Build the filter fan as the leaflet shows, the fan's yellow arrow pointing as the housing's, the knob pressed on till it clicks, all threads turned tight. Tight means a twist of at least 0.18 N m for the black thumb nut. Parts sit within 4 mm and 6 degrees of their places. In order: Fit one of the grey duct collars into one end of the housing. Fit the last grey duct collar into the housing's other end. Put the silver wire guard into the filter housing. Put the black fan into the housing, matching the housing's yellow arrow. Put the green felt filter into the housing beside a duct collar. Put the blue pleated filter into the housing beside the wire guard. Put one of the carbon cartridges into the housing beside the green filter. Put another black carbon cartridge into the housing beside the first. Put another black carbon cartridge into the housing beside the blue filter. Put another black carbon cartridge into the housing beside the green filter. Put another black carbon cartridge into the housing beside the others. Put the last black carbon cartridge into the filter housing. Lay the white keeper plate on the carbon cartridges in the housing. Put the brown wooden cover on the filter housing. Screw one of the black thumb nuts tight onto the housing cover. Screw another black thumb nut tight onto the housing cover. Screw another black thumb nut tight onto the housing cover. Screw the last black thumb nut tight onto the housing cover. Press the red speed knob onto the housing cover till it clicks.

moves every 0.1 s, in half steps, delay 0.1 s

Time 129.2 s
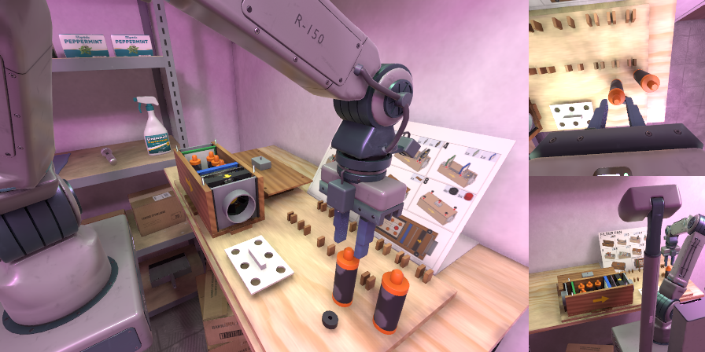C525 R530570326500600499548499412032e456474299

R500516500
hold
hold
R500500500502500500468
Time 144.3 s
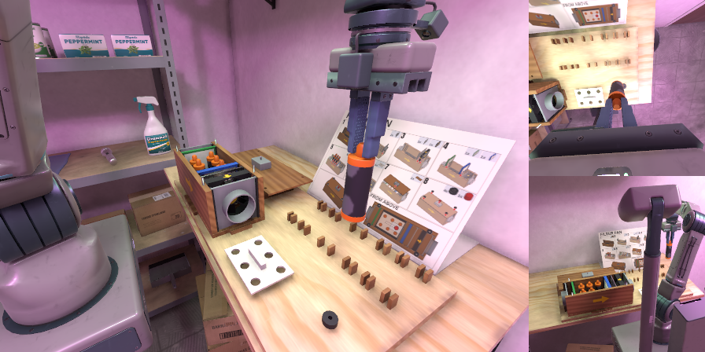C525 R529530331498600498548499412015e447466305

R426500585
R429500583497500504500
R428498585
R428498585499500504500
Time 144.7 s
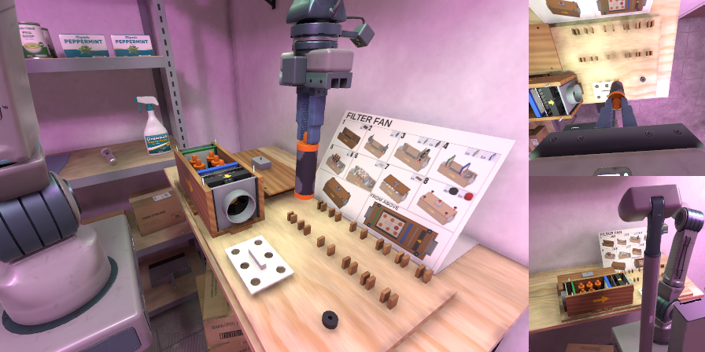C525 R513530349496600497548499412015e438460313

R427498583499500504500e463484535
R427500583499500504500e468488532
R429500583499500504500
R428500585
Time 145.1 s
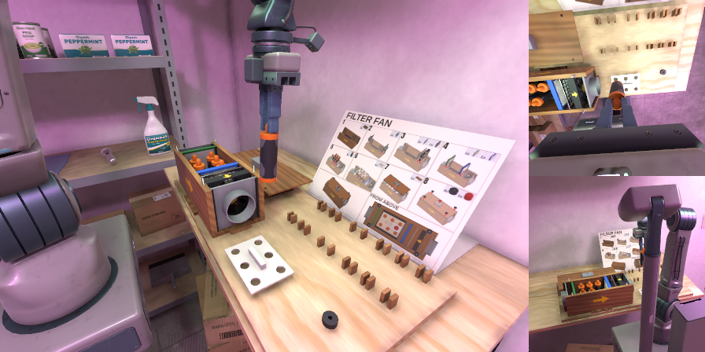C525 R498530367494600496548500412015e429457322

R428498585497500504500
R427498583
R429500583499500504500
R429500583499500504500e513502510
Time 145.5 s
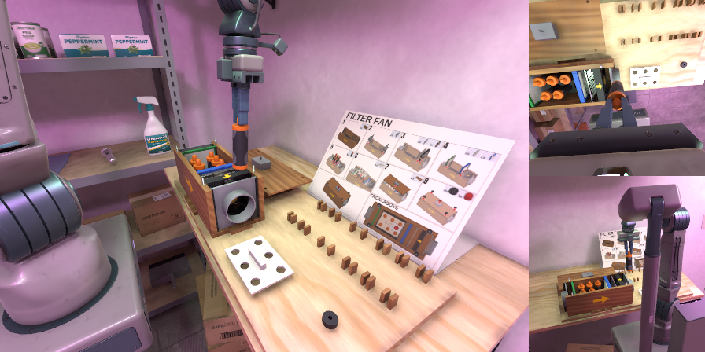C525 R483530385492600495548499412015e425455328

R429498583e525506507
R429498583499500504500e531508512
R426498585499500504500e538510521
R431500584499500504500e543512528
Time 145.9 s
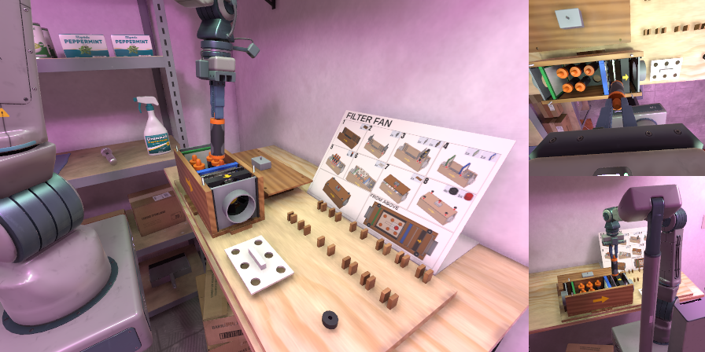C525 R467530403490599494548499412015e429456331

R440508571e541514530
R452518556500500502500
R469528534500500502500
R484534518
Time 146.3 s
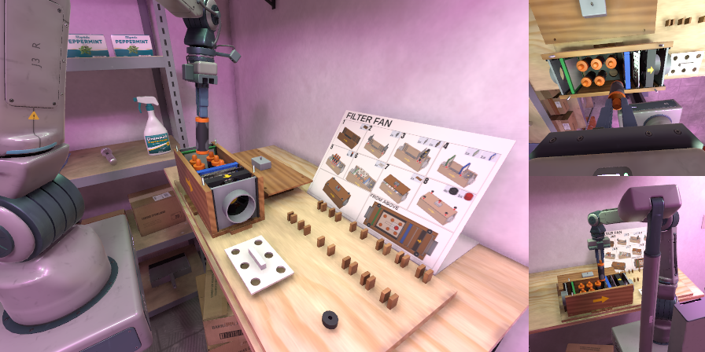C525 R456533417488599493548499412015e437459337

R495524505
hold
hold
hold
hold
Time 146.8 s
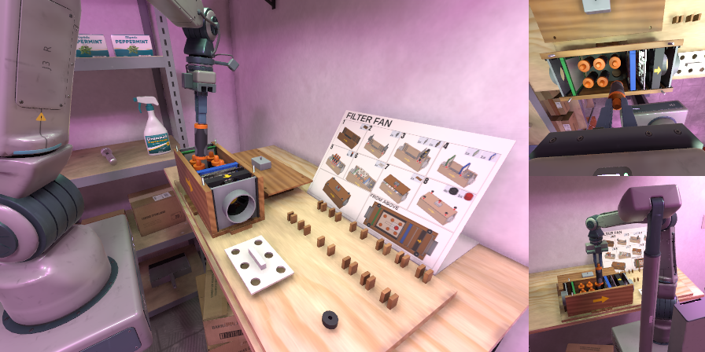C525 R455537418488599493548500412015e440460339

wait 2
R498518500
R498538500
R498562500502498498500
R500578500
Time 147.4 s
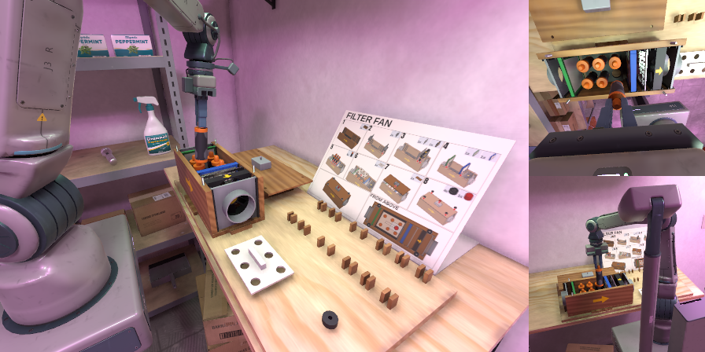C525 R454541418488599493548500412015e441461340

R500586498500500500500e541520513
R502586500e546524518
R502572500e534520517
R498552500e522514513
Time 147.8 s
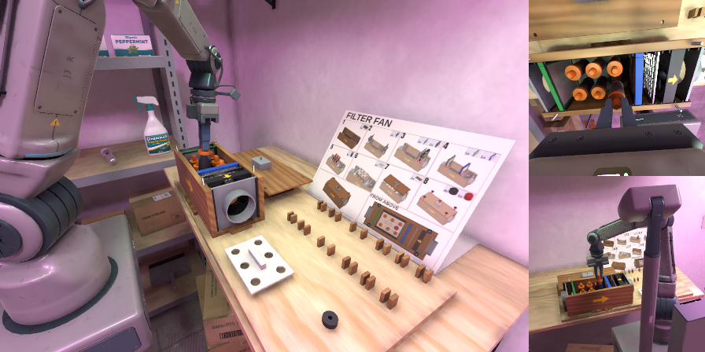C525 R454558418488599493548500412015e448464343

R498534500
R502522500
R504514501
R504508501502500498500
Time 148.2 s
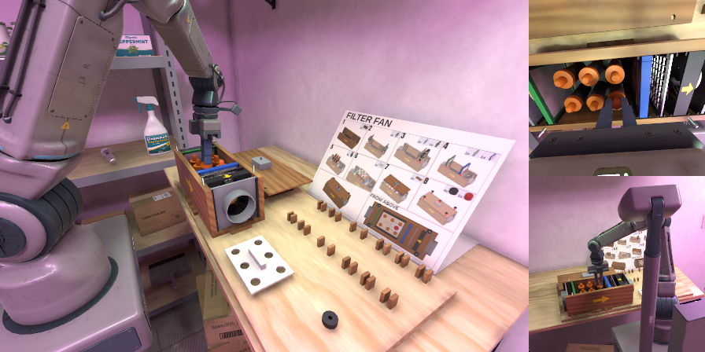C525 R454567418488599493548500412015e452467345

R498506498505500491500
R489506492508500485500
R483510492508500483500
R485516492508500487500
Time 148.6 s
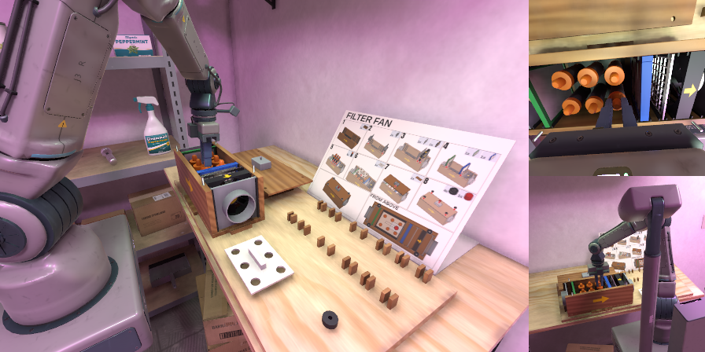C525 R454568418494600497548500412015e448465345

R491524495503500492500
R497530496
R498528498
R498522498
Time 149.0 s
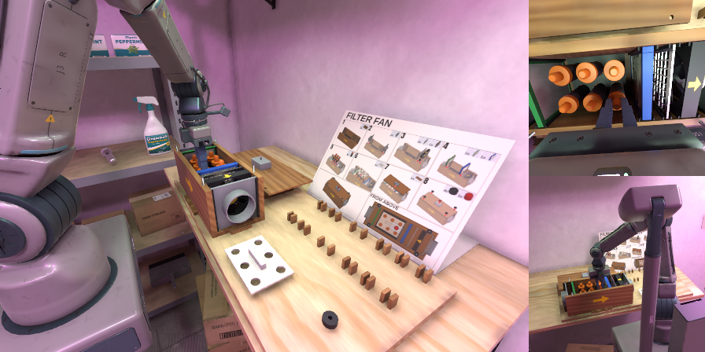C525 R452571417502600501548500412015e443462345

hold
R500518500
R500510500
R500502500500500502500
R500500500
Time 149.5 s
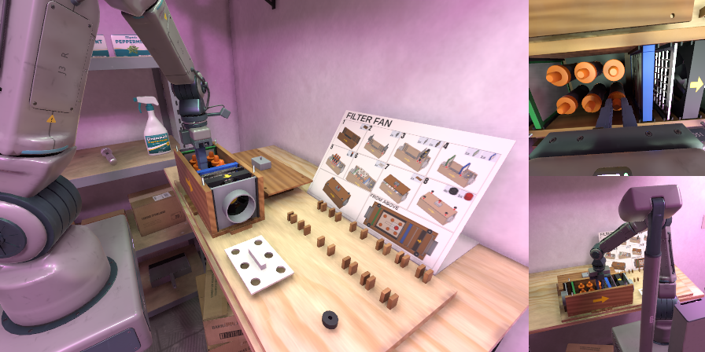C525 R452571417501600500548500412015e443463345

hold
hold
R500500500500500502517
hold
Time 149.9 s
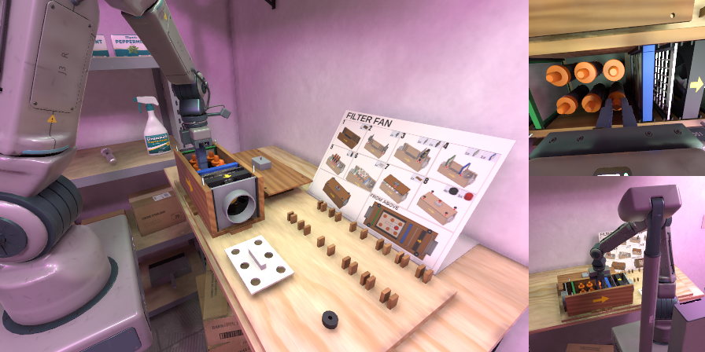C525 R452571417501600500548500412015e443463345

hold
hold
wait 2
R500480500500500500524
R500458498e478488481
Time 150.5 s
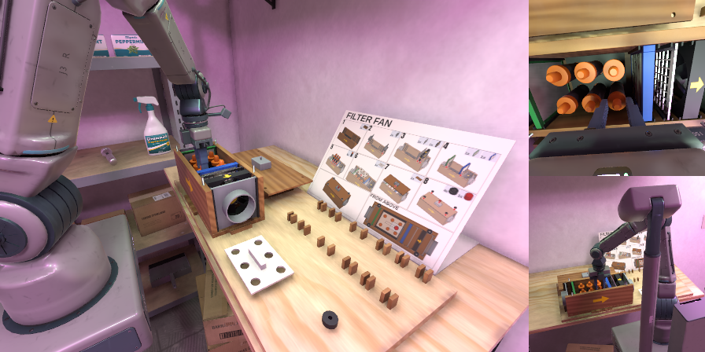C525 R452571417500600500548500412032e444463345

R503438492e465482471
R511432481e454478466
R523446461e444476462
R534470438e438478464
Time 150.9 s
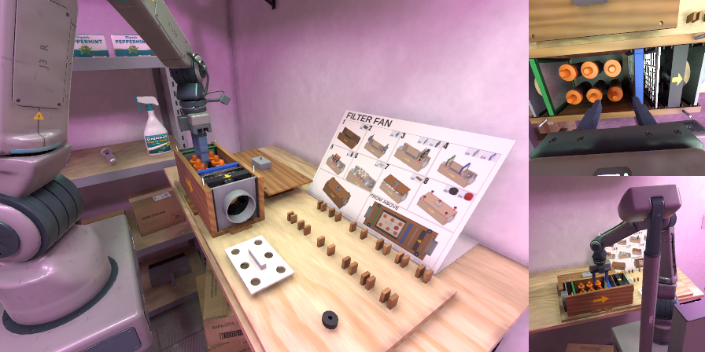C525 R453560415500600500548500412056e436459339

R547490417e429482471
R554498408e421484486
R557500405
R557500405
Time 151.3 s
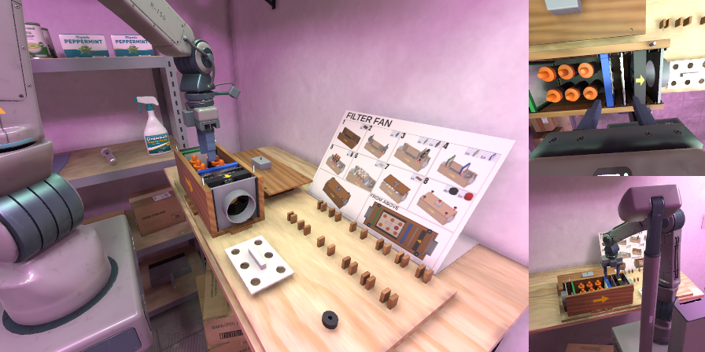C525 R462556399500600501548501412056e421455333

R555500404498500500500
R555500404
R555502402
R557506403
